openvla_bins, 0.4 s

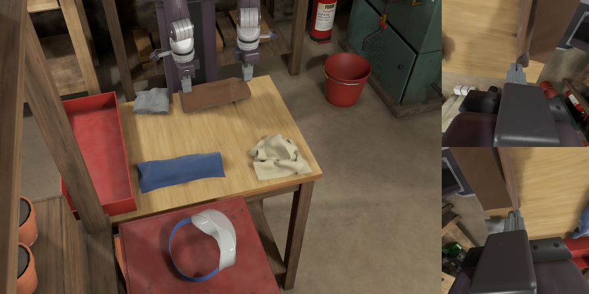R -112 -195 1499, 2 67 74, 25 72 -65, 2. L 89 -238 1529, 3 67 74, -25 -71 66, 2. Base. Camera 1874, -3 -68 -74

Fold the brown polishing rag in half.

124 117 134 128 128 128 3 125 117 135 128 128 128 6 128 128 128
